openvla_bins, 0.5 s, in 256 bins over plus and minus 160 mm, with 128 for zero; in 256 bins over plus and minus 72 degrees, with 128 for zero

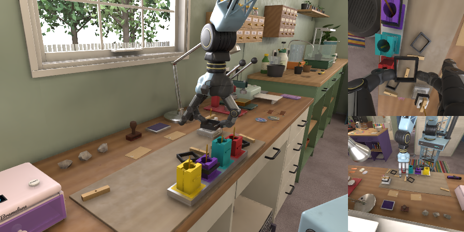R 130 27 834, -1 94 33, -86 -18 48, 48, tips 0 -38 159, 30 102 174, 0 34 161, -30 97 175. Camera 415, 1 -95 -32

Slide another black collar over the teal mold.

144 149 83 128 139 131 57 128 128 128 128 128 128 128 128 128 128 128 128
